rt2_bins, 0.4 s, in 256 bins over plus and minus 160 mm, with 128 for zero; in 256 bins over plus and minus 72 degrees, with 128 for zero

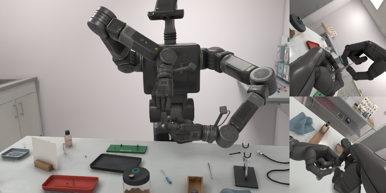R 445 -36 195, 4 1 -100, 98 -17 4, 0, tips 17 37 106, 20 54 108, 6 45 63, -10 42 56, -22 42 51. L 437 -40 176, -65 -73 21, -75 67 2, 0, tips 18 -36 106, 19 -55 108, 7 -45 62, -11 -43 55, -23 -42 51. Base. Camera 1377 -72 502, -97 -5 -24, -4 100 -4

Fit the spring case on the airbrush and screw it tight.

0 127 128 128 128 128 107 255 129 128 128 128 128 128 128 128 128 128 128 128 128 128 128 128 129 128 128 128 128 255 128 128 128 128 128 128 128 128 128 128 128 128 128 128 128 128 128 128
